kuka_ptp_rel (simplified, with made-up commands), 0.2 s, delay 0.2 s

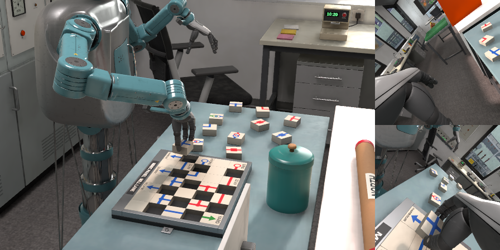R joints 69 79 -83 105 115 -54 -63, 382 -328 88, 0 1 -100, 25 97 1, 44, tips 15 16 124, 21 75 125, 4 75 125. L joints -1 50 27 135 47 -101 31, 361 421 182, 0 0 -100, -97 -26 0, 96, tips 15 12 123, 21 -106 124, 4 -106 125. Torso joints 433. Base. Camera 579 -1830 789, -11 91 -39, 99 12 1

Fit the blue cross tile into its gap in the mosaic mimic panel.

R: PTP_REL {A1 -1.26, A2 -0.20, A3 0.59, A4 -5.87, A5 2.49, A6 -3.35, A7 -7.01}
R: GRIP(29.5)
